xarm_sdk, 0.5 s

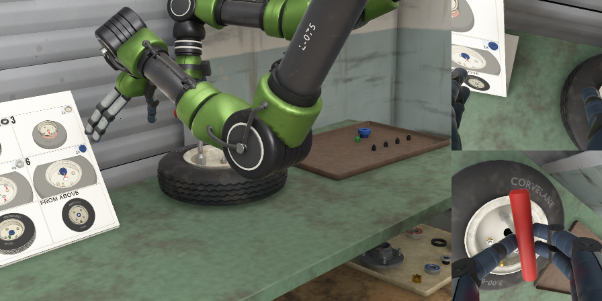R 745 -18 183, 23 -32 -92, 52 -76 40, 13, tips 0 -17 144, 12 13 146, -12 13 146. L 710 203 205, 53 4 -85, 8 -100 0, 126, tips 0 75 146, 12 -74 146, -12 -74 146. Base. Camera -344 849 505, 72 -63 -29, -66 -75 -4
right.set_servo_cartesian([745.5, -17.6, 183.5, 156.5, -0.4, 34.5])
right.set_gripper_position(85)
right.move_thumb(0.0, -16.6, 144.3)
right.move_index(11.5, 12.8, 146.5)
right.move_middle(-11.5, 13.3, 146.2)
left.set_servo_cartesian([709.7, 202.6, 204.5, 180.0, -31.9, 4.9])
left.set_gripper_position(850)
left.move_thumb(0.0, 74.7, 145.7)
left.move_index(11.5, -74.1, 146.4)
left.move_middle(-11.5, -74.0, 146.5)
base.move(0.0, 0.0, 0.0)

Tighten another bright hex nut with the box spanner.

right.set_servo_cartesian([746.2, -17.1, 176.6, 156.5, -0.5, 34.5])
right.set_gripper_position(83)
right.move_thumb(0.0, -17.9, 144.3)
right.move_index(11.5, 13.9, 146.5)
right.move_middle(-11.5, 14.3, 146.2)
left.set_servo_cartesian([709.4, 202.5, 204.7, 179.9, -31.9, 4.9])
left.move_thumb(0.0, 74.7, 145.6)
left.move_index(11.5, -73.7, 146.3)
left.move_middle(-11.5, -73.4, 146.8)
base.move(0.0, 0.2, 0.0)
